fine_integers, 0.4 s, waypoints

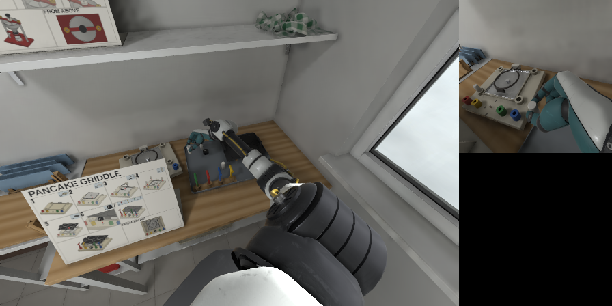R 574 -370 994, 21 72 -66, 96 -27 1, 5, tips 15 33 124, 16 60 125, 6 45 63, -10 42 56, -22 42 51. Base. Head -49 46. Camera 45 -67 1556, 46 -52 -72, -75 -66 0
57353,-37042,99441,-19757,-15006,-9034,470,1521,3301,12408,1556,6023,12506,648,4519,6277,-973,4242,5583,-2198,4153,5085,0,0,0,-8499,8003

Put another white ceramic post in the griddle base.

66248,-29598,96842,-20572,-14376,-9281,0,1622,4529,11988,1729,4827,12112,644,4524,6272,-982,4260,5564,-2165,4155,5080,6,5,-4,-8491,8003
